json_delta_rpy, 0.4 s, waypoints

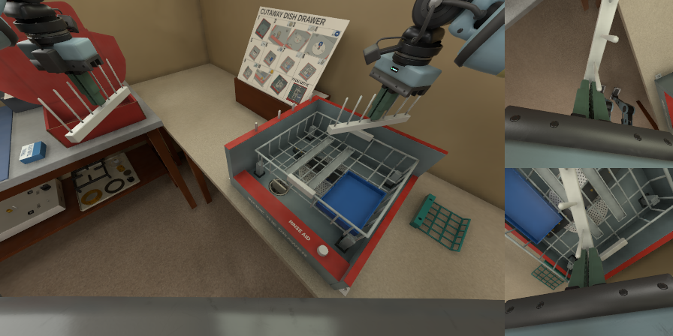R 588 -314 261, 1 1 -100, 97 24 1, 3. L 603 393 291, 0 1 -100, -1 -100 -1, 3. Base. Camera 200 0 501, 65 0 -76, 0 -100 0

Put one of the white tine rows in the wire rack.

{"right": {"position": {"x": 4.7, "y": 104.5, "z": -35.9}, "rotation": {"roll": -0.2, "pitch": 0.0, "yaw": 24.1}, "grip": 0.00}, "left": {"position": {"x": -0.1, "y": -0.1, "z": 0.1}, "grip": 0.00}}
